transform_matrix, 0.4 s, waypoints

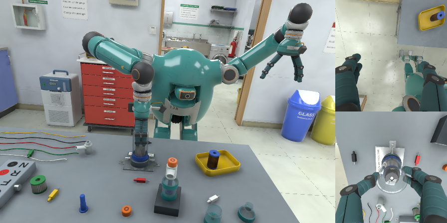R 548 -192 114, 0 0 -100, 100 9 0, 48, tips 0 -32 145, 12 33 146, -12 33 146. L 376 357 337, 0 0 -100, 0 -100 0, 126, tips 0 75 145, 12 -74 147, -12 -74 147. Base. Camera 1200 -143 500, -92 5 -39, 2 100 8
right matrix: -0.086 0.996 -0.001 0.548 0.996 0.086 0.001 -0.192 0.001 -0.001 -1.000 0.114; gripper: 0.048; thumb: 0.000 -0.032 0.145; index: 0.012 0.033 0.146; middle: -0.012 0.033 0.146
left matrix: 1.000 0.001 0.001 0.376 0.001 -1.000 0.000 0.357 0.001 0.000 -1.000 0.337; gripper: 0.126; thumb: 0.000 0.075 0.145; index: 0.012 -0.074 0.147; middle: -0.012 -0.074 0.147
base: 0.000 0.000 0.000

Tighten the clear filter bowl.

right matrix: 0.734 0.679 -0.002 0.550 0.679 -0.734 0.004 -0.192 0.002 -0.004 -1.000 0.116; gripper: 0.034; thumb: 0.000 0.011 0.124; index: 0.012 -0.004 0.133; middle: -0.012 -0.003 0.133
left matrix: 1.000 0.002 0.001 0.376 0.002 -1.000 -0.001 0.357 0.001 0.001 -1.000 0.337
